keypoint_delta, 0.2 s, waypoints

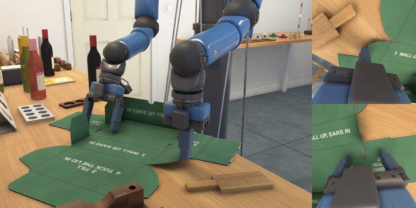R -169 351 898, -21 89 -41, -89 0 45, 94. L 71 338 682, 1 100 -1, -89 2 45, 0. Base. Camera 371, 0 30 95, 100 0 0

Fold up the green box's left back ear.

R500514500504502500496502503 L493496502496500504496501503 B500500500
